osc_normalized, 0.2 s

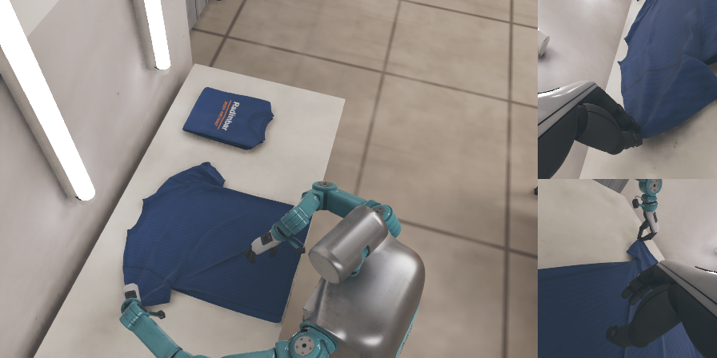R 387 -18 147, 0 0 -100, 70 71 0, 46, tips 15 16 124, 21 77 125, 4 78 125. L 696 324 46, 19 6 -98, -76 64 -11, 0, tips 15 -36 125, 21 -50 126, 5 -49 125. Base. Camera 29 642 1726, 27 -50 -83, -85 -52 4

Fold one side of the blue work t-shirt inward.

[0.000, 0.000, 0.000, 0.000, 0.000, 0.000, 0.02, 0.000, 0.000, 0.000, 0.000, 0.000, 0.000, 0.000, 0.000, 0.000, -0.014, 0.021, -0.001, 0.000, 0.001, 0.043, 1.00, 0.000, 0.000, 0.000, 0.000, 0.000, 0.000, 0.000, 0.000, 0.000, -0.035, 0.084, -0.038]
